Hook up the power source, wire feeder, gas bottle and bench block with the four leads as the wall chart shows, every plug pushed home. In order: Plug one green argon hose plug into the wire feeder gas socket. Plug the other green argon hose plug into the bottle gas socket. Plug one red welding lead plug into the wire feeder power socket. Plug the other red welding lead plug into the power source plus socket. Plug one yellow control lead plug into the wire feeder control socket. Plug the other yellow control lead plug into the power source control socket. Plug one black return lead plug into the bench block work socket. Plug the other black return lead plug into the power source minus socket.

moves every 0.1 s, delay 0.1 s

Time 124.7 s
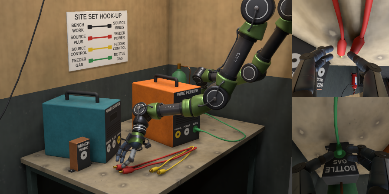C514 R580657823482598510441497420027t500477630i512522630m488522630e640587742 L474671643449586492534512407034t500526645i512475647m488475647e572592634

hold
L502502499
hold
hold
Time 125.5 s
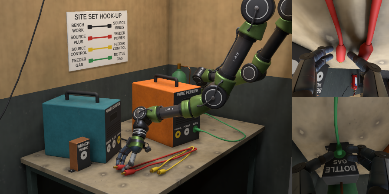C514 R580657823482598510441497420027t500477630i512522630m488522630e640587742 L474674643449586492534512407035t500526645i512475647m488475647e571592635

L501501499t500495500
L501502498t500495500i500505500m500505500
Lt500495500i500505500m500505500
Lt500495500i500505500m500505500
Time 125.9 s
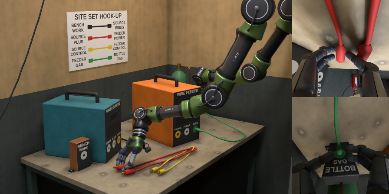C514 R580657823482598510441497420027t500477630i512522630m488522630e640587742 L474674643449586492534512407024t500521645i512479647m488480647e571592635

Lt500495500i500505500m500505500
Lt500501500i500506500m500500499
L501502499t500501500
Li500507499m500500499
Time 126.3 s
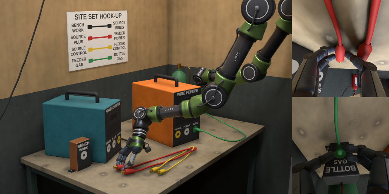C514 R580657823482598510441497420027t500477630i512522630m488522630e640587742 L474674643449586492534512407022t500520646i512480647m488481646e571592635

Li500507499
L501501498i500507499m500499500
L502499498t500494498i500506498m500503499
L502495498t500482492i500515494m500512496
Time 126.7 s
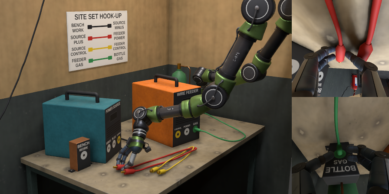C514 R580657823482598510441497420027t500477630i512522630m488522630e640587742 L474674643449586493534512407021t500519646i512482647m488481646e571592635

L501491498500500500500t500472486i500523490m500520492
L501484499t500473486i500523490m500521492
L501479499t500480491i500519492m500516494
L501475500t500481492
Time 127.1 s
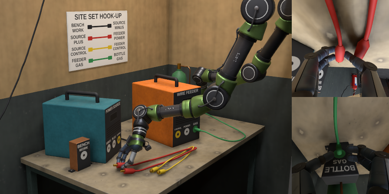C514 R580657823482598510441497420027t500477630i512522630m488522630e640587742 L474670643449586493534512407017t500516644i512482647m488482646e574593634

L501474500t500478490i500521491m500518493
L501478499t500476488i500523490m500520492
L501484499t500473485i500525488m500523490
L500490499t500473486
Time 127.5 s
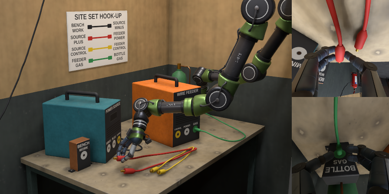C514 R580657823482598510441497420027t500477630i512522630m488522630e640587742 L474663643449586493534512407017t500516644i512482647m488482646e576594633

hold
hold
hold
hold
L502492501
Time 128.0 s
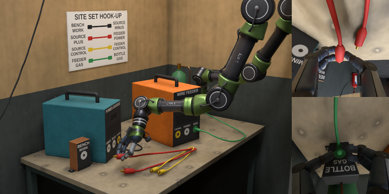C514 R580657823482598510441497420027t500477630i512522630m488522630e640587742 L474662643449586492534512407017t500516644i512482647m488482646e576594633

L504485504499501500500
L510478511499504500500
L517473518498507500500
L526471527498510499500
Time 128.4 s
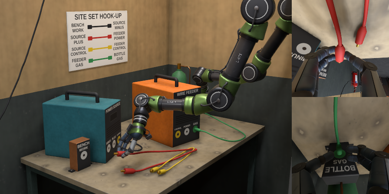C514 R580657823482598510441497420027t500477630i512522630m488522630e640587742 L476657645449586493532511406017t500516644i512483647m488482646e579595633

L532470533497512499500
L538472537497513499500
L541474539498514499500
L544478539499514498500
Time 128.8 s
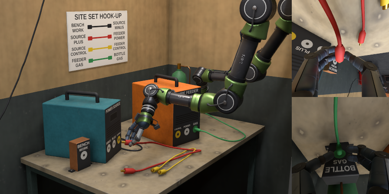C514 R580657823482598510441497420027t500477630i512522630m488522630e640587742 L486647656449586497519508402016t500516644i512482647m488482646e588597632

L545480539500515497500
L545483537500515497500t500474487i500526488
L546485537501515497500
L546488535502516496500
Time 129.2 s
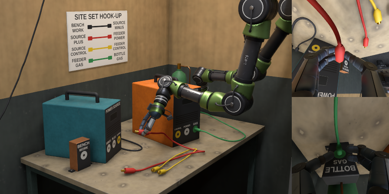C514 R580657823482598510441497420027t500477630i512522630m488522630e640587742 L501641669451587505503507400016t500516644i512483647m488482646e596598630

L547491535502516495500t500479491i500522490m500519492
L547494533503516495500t500483493i500519492m500517493
L549496532503516494500
L549498530503516494500t500482493m500516494
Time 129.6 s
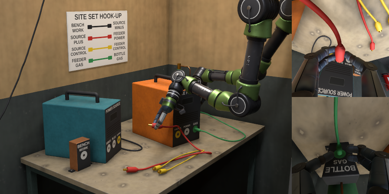C514 R580657823482598510441497420027t500477630i512522630m488522630e640587742 L517638681457589515485509402017t500517644i512483647m488482645e601599626

L549501528502516494500
L549504527502517494500t500479491i500521491m500518493
L548507525502517494500t500480491i500520491m500517493
L547510524502518494500t500477490i500522490m500519492
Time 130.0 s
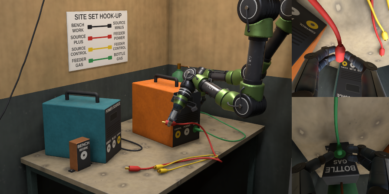C514 R580657823482598510441497420027t500477630i512522630m488522630e640587742 L533639691467591524468513406017t500517644i512483647m488483645e604599622

R501499499 L545513523502518494500t500475488i500524489m500522491
L544517522502518495500t500473486i500525488m500523490
L542520521503518495500
L541523519503519496500
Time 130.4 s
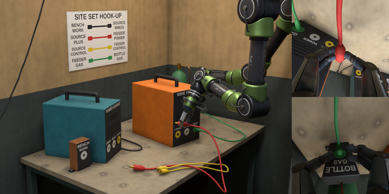C514 R580657823482598510441497420027t500477630i512522630m488522630e640587742 L548644700478592531450517415017t500517644i512483646m488483645e606599619

L539525519503519496500
L535528519503518497500
L531529519504517497500
L524528519503514497500
